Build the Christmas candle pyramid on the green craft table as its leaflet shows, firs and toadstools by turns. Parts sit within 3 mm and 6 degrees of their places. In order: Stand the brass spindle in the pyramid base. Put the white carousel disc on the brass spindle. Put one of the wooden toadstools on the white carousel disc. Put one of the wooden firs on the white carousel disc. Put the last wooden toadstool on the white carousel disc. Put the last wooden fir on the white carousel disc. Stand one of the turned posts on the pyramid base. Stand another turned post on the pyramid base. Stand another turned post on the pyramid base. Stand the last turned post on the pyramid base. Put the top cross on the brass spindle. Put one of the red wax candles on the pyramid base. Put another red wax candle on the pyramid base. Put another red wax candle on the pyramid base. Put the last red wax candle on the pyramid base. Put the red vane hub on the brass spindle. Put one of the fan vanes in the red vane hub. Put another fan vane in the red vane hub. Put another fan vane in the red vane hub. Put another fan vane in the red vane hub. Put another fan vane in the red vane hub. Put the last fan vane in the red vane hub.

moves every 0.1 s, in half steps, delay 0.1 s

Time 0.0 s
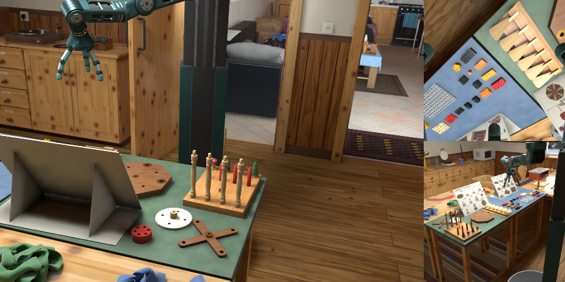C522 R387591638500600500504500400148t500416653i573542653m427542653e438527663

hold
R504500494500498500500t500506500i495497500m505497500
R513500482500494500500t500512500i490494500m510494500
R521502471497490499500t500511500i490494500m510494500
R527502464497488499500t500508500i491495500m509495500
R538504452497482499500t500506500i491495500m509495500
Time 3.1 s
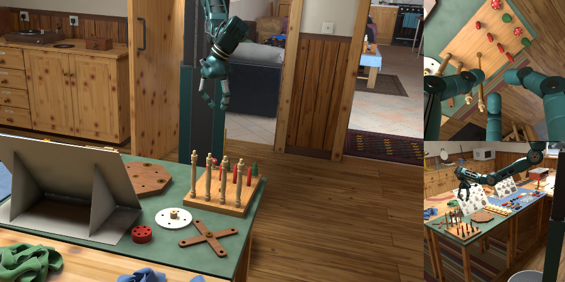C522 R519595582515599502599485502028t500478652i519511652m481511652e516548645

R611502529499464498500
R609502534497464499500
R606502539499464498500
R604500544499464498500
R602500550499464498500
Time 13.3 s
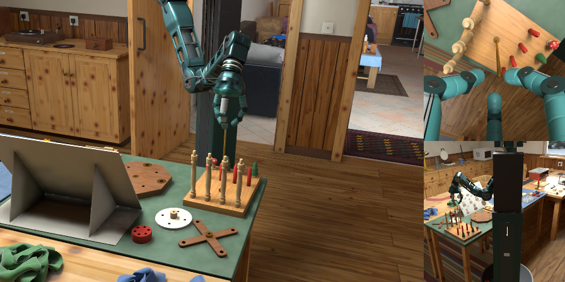C522 R519604561500600500531500595028t500478652i519511652m481511652e494586620

R496530512
R496544512
R498552505
R501558502
R500558500
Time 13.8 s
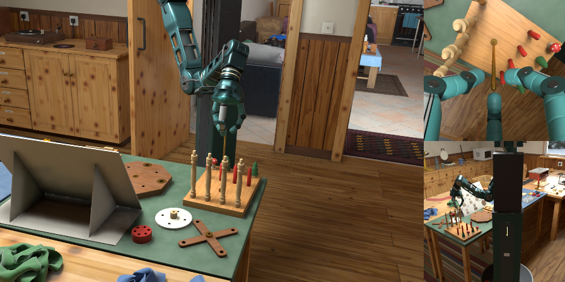C522 R519613563500600500531500595028t500478652i519511652m481511652e491590626

R500548500
R500534500
R500518500
hold
hold
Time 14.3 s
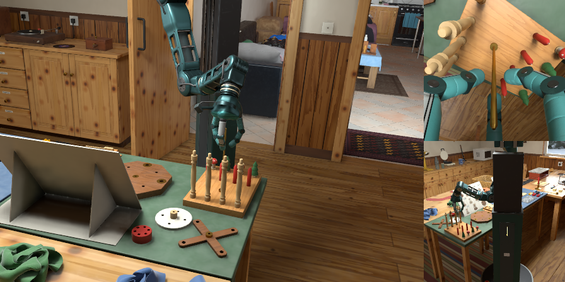C522 R519623562500600500531500595028t500478652i519511652m481511652e489592628

hold
Rt500505500i496498500m504498500
hold
Rt500505500i496498500m504498500
Rt500505500i496498500m504498500
Rt500505500i496498500m504498500
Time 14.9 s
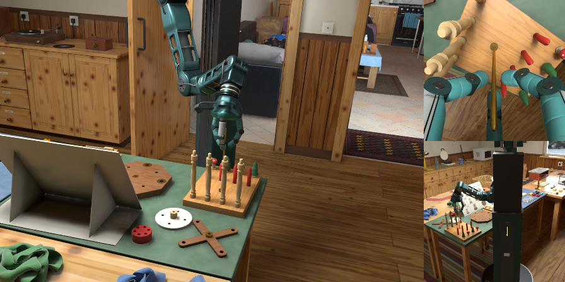C522 R519623562500600500531500595017t500484653i515509652m485508652e489592628

Rt500505500i496498500m504498500
Rt500505500i496497500m504498500
Rt500505500i496497500m504498500
Rt500505500i495497500m504497500
Rt500505500i495497500m505497500
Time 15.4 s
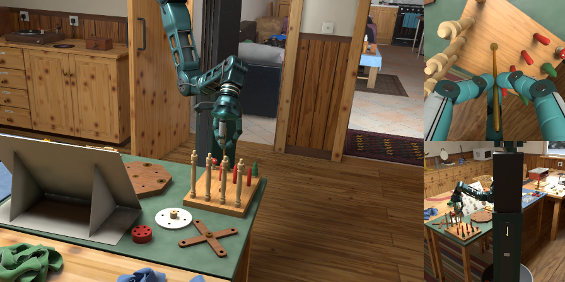C522 R519623562500600500531500595004t500492653i510506653m490506653e489592628

Rt500506497i493496496m508496496
Rt500517489i478488484m522488484
Rt500526480i467481469m533481469
Rt500528478i465480465m535480465
Rt500526480i465480466m534480466
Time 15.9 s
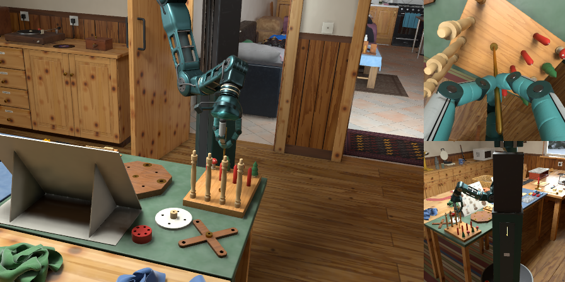C522 R519623562500600500531500595000t500497650i508505652m493504652e489592628

R500488500t500523483
R500470500t500522484i468481468m533481468
R496458501t500522484
R488458502500502500500t500494504i500500501m500500501
R467466508500506500500t500496502i495497497m505497497
